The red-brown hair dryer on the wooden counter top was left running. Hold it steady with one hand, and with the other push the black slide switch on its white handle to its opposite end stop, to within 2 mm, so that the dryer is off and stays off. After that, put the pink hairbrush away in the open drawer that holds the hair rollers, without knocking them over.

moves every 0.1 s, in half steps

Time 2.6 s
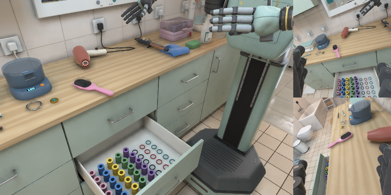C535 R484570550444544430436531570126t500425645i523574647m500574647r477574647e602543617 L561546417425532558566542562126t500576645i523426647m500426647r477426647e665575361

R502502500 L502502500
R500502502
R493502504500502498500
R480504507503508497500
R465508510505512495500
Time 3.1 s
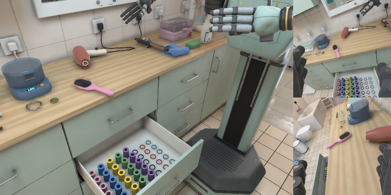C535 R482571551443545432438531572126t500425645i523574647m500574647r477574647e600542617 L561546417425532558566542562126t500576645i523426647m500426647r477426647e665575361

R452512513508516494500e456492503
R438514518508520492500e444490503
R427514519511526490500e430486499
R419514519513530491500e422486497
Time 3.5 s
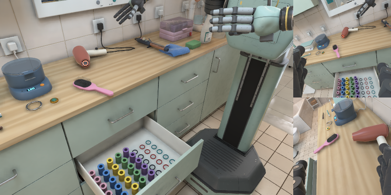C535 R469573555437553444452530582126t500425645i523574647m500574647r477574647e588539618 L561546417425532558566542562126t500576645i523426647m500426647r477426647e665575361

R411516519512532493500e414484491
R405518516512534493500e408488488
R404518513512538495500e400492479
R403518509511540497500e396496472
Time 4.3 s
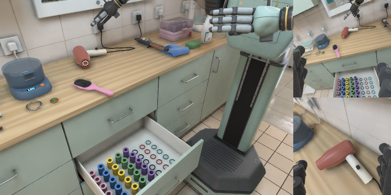C535 R429582559424565492504518598126t500425645i523574647m500574647r477574647e546538607 L561546417425532558566542562126t500576645i523426647m500426647r477426647e665575361

R438532483509536504500
R451534482509534504500
R462534478509530504500
R471534476509528504500
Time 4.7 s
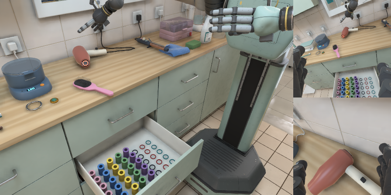C535 R417590556424563515528511595126t500425645i523574647m500574647r477574647e528545594 L561546417425532558566542562126t500576645i523426647m500426647r477426647e665575361

R479532476507524506500
R485530478507520506500
R492528482505516503500
R496524484505512503500
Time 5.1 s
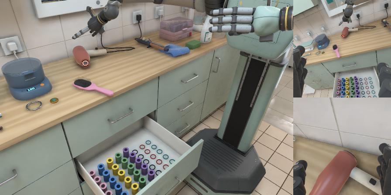C535 R413597551426560530542508590126t500425645i523574647m500574647r477574647e519551584 L561546417425532558566542562126t500576645i523426647m500426647r477426647e665575361

R499518487503510503500e482524475
R501512494502506500500
R501506496502502500500
hold
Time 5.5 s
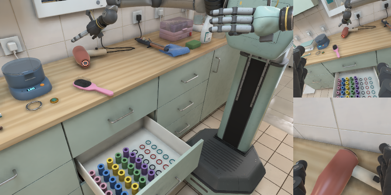C535 R413600549427559534547506588126t500425645i523574647m500574647r477574647e516554580 L561546417425532558566542562126t500576645i523426647m500426647r477426647e665575361

R502500500
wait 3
R504500501
hold
R504500501
R504500501
hold
hold
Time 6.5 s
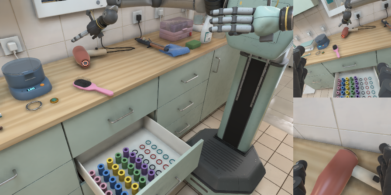C535 R413600549427559535547506588126t500425645i523574647m500574647r477574647e516554581 L561546417425532558566542562126t500576645i523426647m500426647r477426647e665575361

R498504500498508500500t500501500i500499500m500499500r500499500
R495508497497516497500t500505500i500495500m500495500r500495500
R489514493497524495500t500508500i500492500m500492500r500492500
R485516492498530493500t500510500i500490500m500490500r500490500
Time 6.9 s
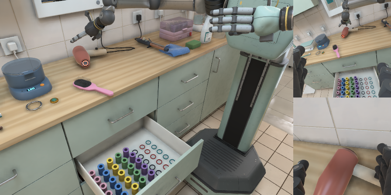C535 R412602549432561541556507583122t500429645i523569647m500569647r477569647e512557573 L561546417425532558566542562126t500576645i523426647m500426647r477426647e665575361

R485518492496534491500t500507502i500498501m500498501r500498501
R485518492496534491500t500498500i500501500m500501500r500501500
R485518492498536493500t500499499i500499499m500499499r500499499e466492397
R487518493498536493500t500501498
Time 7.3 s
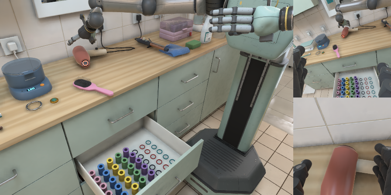C535 R409606547449567554575504566116t500432646i523566647m500566647r477566647e504559553 L561546417425532558566542562126t500576645i523426647m500426647r477426647e665575361

R485520492498536493500t500503499i500497499m500497499r500497499
R490532491496532493500t500506501i500497501m500498501r500498501
R497548489498526493500t500518503i500491502m500491502r500491502
R503560486499518496500t500501500i500499500m500499500r500499500
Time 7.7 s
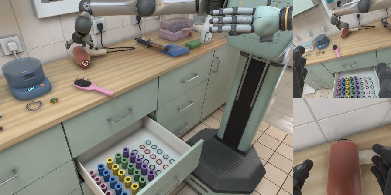C535 R406611545465570562588501548109t500436645i523562647m500563647r477563647e501555530 L561546417425532558566542562126t500576645i523426647m500426647r477426647e665575361

R508564485t500504501i500497500m500496500r500496500
R507558487t500493498i500502499m500503499r500503499
R506544491t500499498i500498499m500498499r500498499
R505528495500500500500t500503498i500495499m500495499r500495499
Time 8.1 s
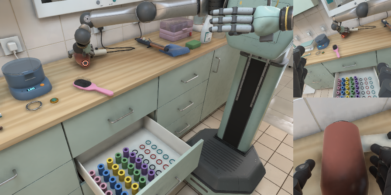C535 R408624542470571564590500543102t500439646i523559647m500559647r477559647e502560524 L561546417425532558566542562126t500576645i523426647m500426647r477426647e665575361

Rt500508499i500491500m500491500r500491500
R504504499t500510500i500489500m500490500r500490500
Rt500510500i500488500m500489500r500489500
Ri500488500m500488500r500488500
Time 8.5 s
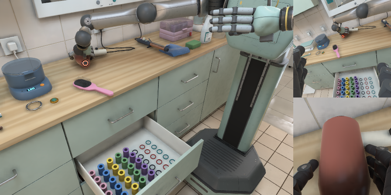C535 R408627541470571564590500543086t500446645i523549647m500550647r477550647e502561523 L561546417425532558566542562126t500576645i523426647m500426647r477426647e665575361

Rt500506500i500495500m500501500r500489500
Rt500497500i500502500m500503500r500495500
Rt500498500i500499500m500498500r500499500
Rt500512500i500491500m500490500r500494500 Lt500499501
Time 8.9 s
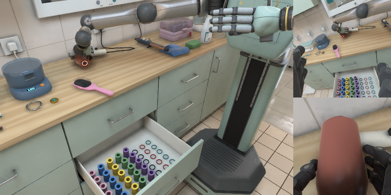C535 R408627541470571564590500543082t500448645i523545647m500548647r477542647e502561524 L561546417425532558566542562126t500576645i523426647m500426647r477426647e665575361

Rt500525498i500485499m500484499r500487499 Lt500482507i500508504m500508504r500508504
Rt500532496i500482498m500482499r500483498 Lt500448511i500530510m500530510r500530510
Lt500417502i500553510m500553510r500553510
Rt500533494i500480497m500480498r500481497 Lt500398479i500552506m500552506r500552506
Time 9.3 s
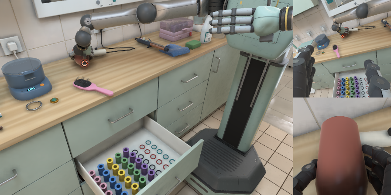C535 R408627541470571564590500543076t500451645i523543647m500544647r477540647e502561523 L561546417425532558566542562095t500553653i523440653m500440653r477440653e665575361

Lt500421475
hold
R502498500 Lt500481489i500509499r500509499
Lt500490492i500509496m500517497r500509496
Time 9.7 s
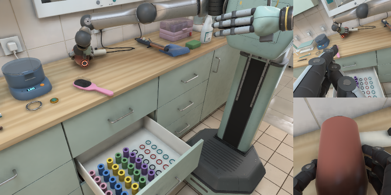C535 R408627541470571564590500543075t500451645i523542646m500544647r477540647e502561523 L561546417425532558566542562000t500478642i523484656m500468657r477484656e665575361

Lt500503499i500511485m500529484r500511485
Lt500515501i500508467m500525466r500508467
Lt500519500i500497458m500519457r500497458
Lt500519501i500491467m500513459r500491467
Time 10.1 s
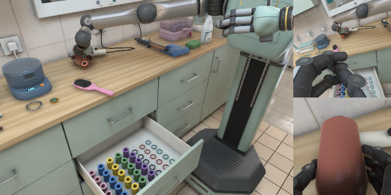C535 R408627541470571564590500543075t500451645i523542646m500544647r477540647e502561523 L561546417425532558566542562000t500484640i523498627m500473642r477498627e665575361

Lt500517504m500515467
Lt500509501m500501486
Lt500504500i500498498m500499496r500498498
R502496500 L502500500t500501499
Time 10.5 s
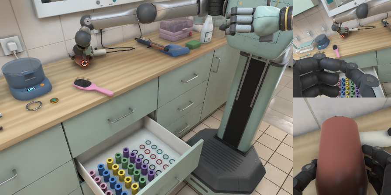C535 R408627541470571564590500543075t500451645i523542646m500544647r477540647e502561523 L561546417425532558566542562000t500500644i523490609m500487610r477490609e665575361

R505482497 L491502504500500498500t500500501
R504466493 L477506509501498496500t500500501m500501499
R502450482503492503500 L462508513503498497500
R501442471505482505500 L451512517503496495500
